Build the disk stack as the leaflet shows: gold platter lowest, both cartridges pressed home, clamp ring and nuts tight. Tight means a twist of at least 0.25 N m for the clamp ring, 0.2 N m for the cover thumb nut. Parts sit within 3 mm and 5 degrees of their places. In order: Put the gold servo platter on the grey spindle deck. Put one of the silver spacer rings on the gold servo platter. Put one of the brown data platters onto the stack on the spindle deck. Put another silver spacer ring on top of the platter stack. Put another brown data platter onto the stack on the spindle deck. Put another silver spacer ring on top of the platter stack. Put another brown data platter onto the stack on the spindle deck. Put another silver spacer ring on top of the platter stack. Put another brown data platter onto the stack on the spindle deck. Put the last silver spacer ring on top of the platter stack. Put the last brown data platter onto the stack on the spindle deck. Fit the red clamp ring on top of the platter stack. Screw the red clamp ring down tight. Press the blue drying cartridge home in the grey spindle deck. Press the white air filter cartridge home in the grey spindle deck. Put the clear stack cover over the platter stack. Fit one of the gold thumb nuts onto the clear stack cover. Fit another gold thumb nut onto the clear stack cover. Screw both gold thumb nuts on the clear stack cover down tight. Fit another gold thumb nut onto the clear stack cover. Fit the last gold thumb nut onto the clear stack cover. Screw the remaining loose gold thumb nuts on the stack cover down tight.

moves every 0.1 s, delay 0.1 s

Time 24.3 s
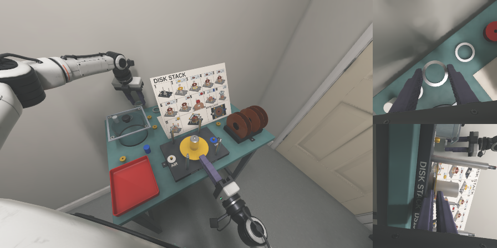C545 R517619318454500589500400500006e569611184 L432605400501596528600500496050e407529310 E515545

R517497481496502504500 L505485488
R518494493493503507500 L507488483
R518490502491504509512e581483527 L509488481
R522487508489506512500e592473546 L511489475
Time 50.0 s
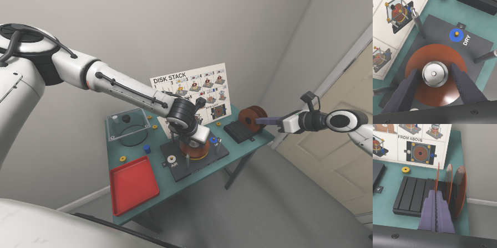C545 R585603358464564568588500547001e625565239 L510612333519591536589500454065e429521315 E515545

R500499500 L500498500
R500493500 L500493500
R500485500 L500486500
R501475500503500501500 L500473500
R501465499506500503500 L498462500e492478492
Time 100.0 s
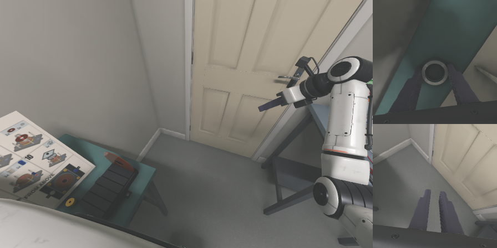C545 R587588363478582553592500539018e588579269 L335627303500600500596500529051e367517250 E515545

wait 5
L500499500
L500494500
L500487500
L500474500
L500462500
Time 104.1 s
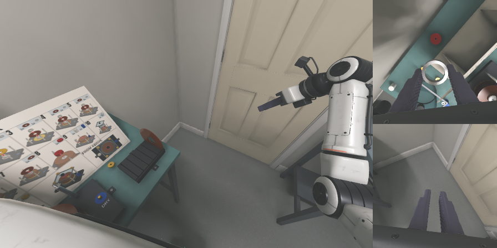C545 R586588363478582553592500539018e588579269 L338553301500600500596500529051e380491239 E515545

B445496576
B443496578
B443496577
B444496576
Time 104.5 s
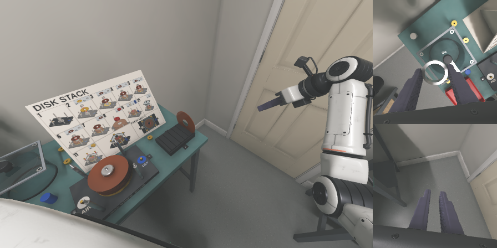C545 R586588363478582553592500539018e588579269 L338553301500600500595500530051e380491239 E515545

B447496574
B450496570
L501500501 B454497563
B459498555
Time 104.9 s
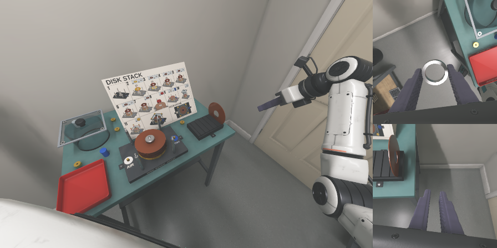C545 R586588363478582553592500538018e588579270 L338553301500600500595500530051e380491239 E515545

R501501500 B466499547
L501500502 B473499538
R502501501 B480499527
R502501500 L502500502 B488500515
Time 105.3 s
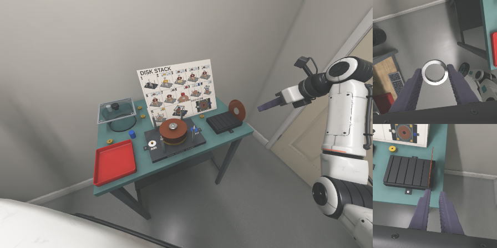C545 R586588363478582553592500538018e588579270 L338553302500600500595500530051e380491239 E515545

R502501500 L502500502
hold
R501501501
hold
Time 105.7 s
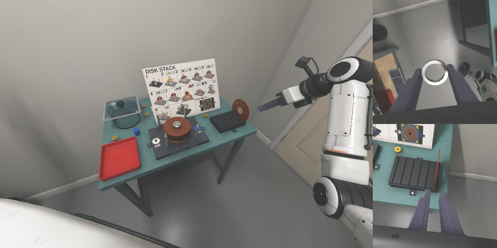C545 R587588363478582553592500538018e588579269 L339553302500600500595500530051e380491239 E515545

hold
hold
L500500500500501500500
hold
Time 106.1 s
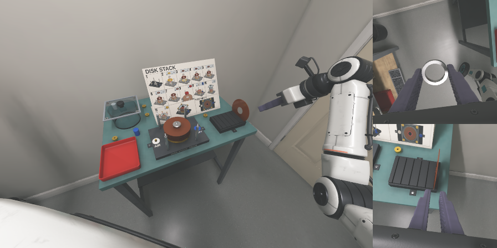C545 R587588363478582553592500538018e588579269 L339553302500600500595500530051e380491239 E515545

hold
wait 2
L500500499
L500501498
L499503496501500500500
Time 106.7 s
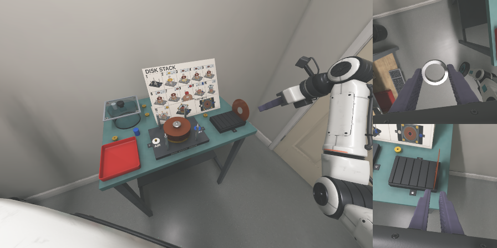C545 R587588363478582553592500538018e588579269 L339553301500600500596500529051e380491239 E515545

L499505494e498504489
L500506492502499501500e497505485
L500508491502499501500e497507483
L500509489502500501500e496509481
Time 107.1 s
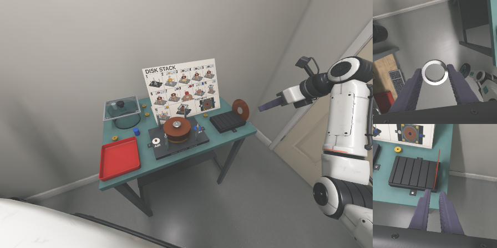C545 R587588363478582553592500539018e588579269 L338556298499600503595500530051e379493233 E515545

L500512489502500500500e496511479
L501514488503500501500e496513477
L502516488503500501500e496516475
L504517489504500501500e495520474
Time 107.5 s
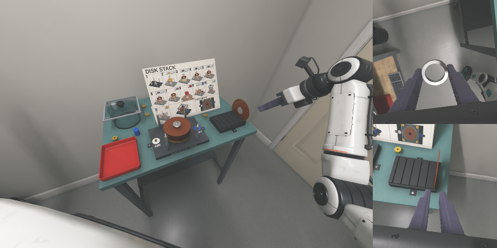C545 R587588363478582553592500539018e588579269 L339562293498600507595500530051e377499223 E515545

L506520491504501501500e495522475
L507522493504502501500e496525476
L509523495504502501500e496529477
L511523498505503502500e496533478
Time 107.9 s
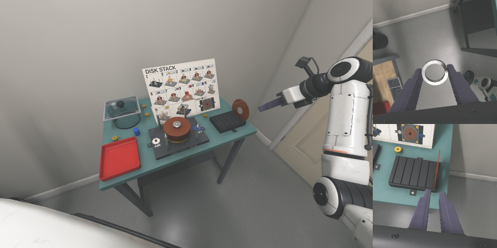C545 R587588363478582553592500539018e588579269 L342571290496599514596500528051e375510212 E515545

L514523501505504502500e496535481
L516522505505505501500e496536486
L518521509505505501500e496538490
L520519513505506501500e496539494
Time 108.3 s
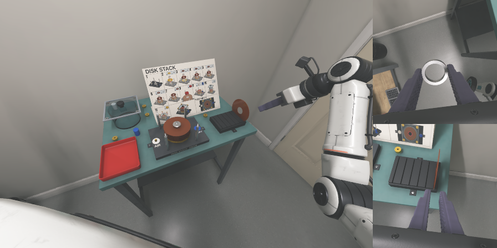C545 R587588363478582553592500539018e588579269 L348581292494597522598501522051e373526205 E515545

L522516516506506501500e496537500
Re499500500 L523513518506506500500e496537504
L523510520505506500500e496535508
L523506522505506500500e496532511
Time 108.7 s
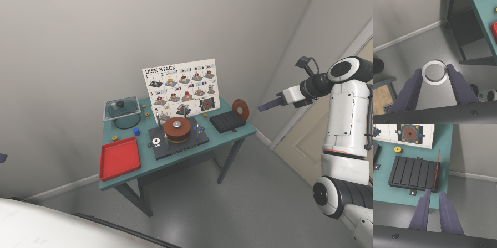C545 R587588363478582553592500538018e588579269 L358587299496595531599500513051e372542207 E515545

L522502522505505500500e496527515
L521500521505505500500e497526515
L520497519504504500500e497521517
L518495518503503500500e497518516
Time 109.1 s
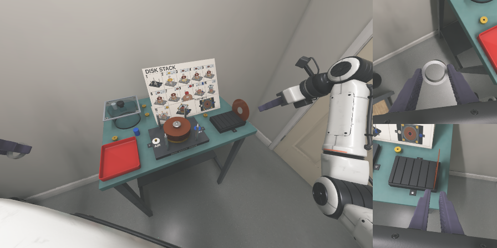C545 R587588363478582553592500538018e588579269 L368587309498592538600500506051e370553213 E515545

L516495515503503500500e497512516
L513495513503503500500e498510513
L510495510502502500500e499509511
L507496507502501500500e500506508
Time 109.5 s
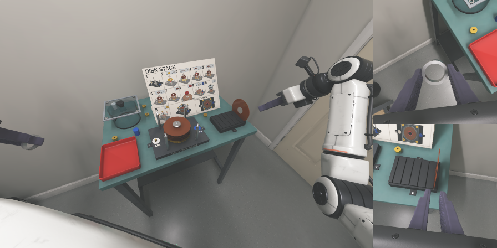C545 R587588363478582553592500538018e588579269 L373585314499591542600500502051e369558220 E515545

L504498504501501500500e499502504
Le499500502
hold
L500500500
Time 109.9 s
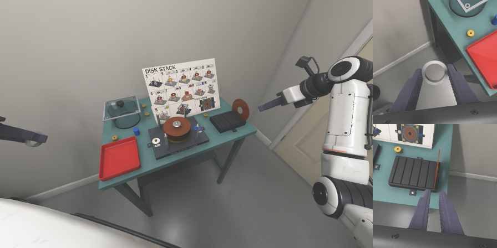C545 R587588363478582553592500539018e588579269 L374584315499591542600500501051e369558221 E515545

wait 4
L501500500
hold
L500500501
hold
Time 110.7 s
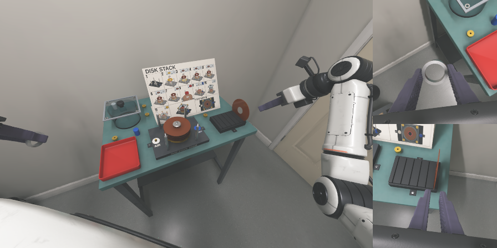C545 R587588363478582553592500538018e588579269 L375584316499591543600500501051e369558221 E515545

hold
R499502502503500501500 L506500502499500500500
R498504505506500502500 L515500504
R495510510510500505500 L528500509497500500500
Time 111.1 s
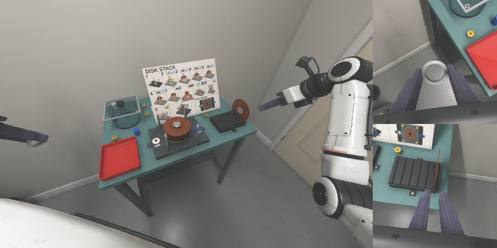C545 R586588363477580555592500538018e587581268 L376584316500591542600500501051e368557222 E515545

R493513515514500506500 L539500513495500500500e491487530
R493517518513500505500 L549500517494500500500e490482541
R493517518510500504500 L555500519494500500500e492477550
R494513515506500503500 L558500519494501499500
